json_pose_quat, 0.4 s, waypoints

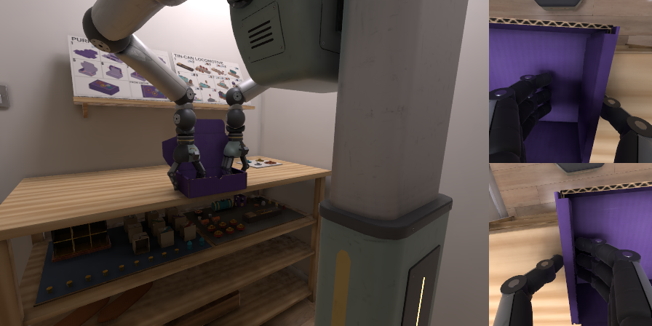R 507 -115 832, -1 -1 -100, 6 100 -1, 15, tips 0 -17 143, 23 15 144, 0 15 144, -23 15 144. L 519 85 827, -1 -1 -100, 8 100 -1, 56, tips 0 41 145, 23 -33 147, 0 -33 147, -23 -33 147. Base. Camera -278 398 1059, 80 -57 -18, -58 -82 1
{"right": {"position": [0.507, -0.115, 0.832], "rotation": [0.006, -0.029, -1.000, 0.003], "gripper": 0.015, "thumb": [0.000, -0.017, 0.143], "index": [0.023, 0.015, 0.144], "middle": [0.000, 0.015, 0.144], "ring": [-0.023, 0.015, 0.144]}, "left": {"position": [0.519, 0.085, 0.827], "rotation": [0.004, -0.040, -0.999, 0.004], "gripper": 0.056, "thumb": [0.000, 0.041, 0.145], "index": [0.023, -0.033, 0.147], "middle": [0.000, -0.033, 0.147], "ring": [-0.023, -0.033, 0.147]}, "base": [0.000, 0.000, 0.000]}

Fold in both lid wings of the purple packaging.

{"right": {"position": [0.509, -0.123, 0.901], "rotation": [0.009, 0.006, -1.000, -0.005], "gripper": 0.024, "thumb": [0.000, -0.022, 0.145], "index": [0.023, 0.019, 0.146], "middle": [0.000, 0.019, 0.146], "ring": [-0.023, 0.020, 0.147]}, "left": {"position": [0.523, 0.106, 0.898], "rotation": [0.005, -0.067, -0.998, 0.004], "gripper": 0.031, "thumb": [0.000, 0.026, 0.145], "index": [0.023, -0.023, 0.147], "middle": [0.000, -0.024, 0.147], "ring": [-0.023, -0.024, 0.147]}}
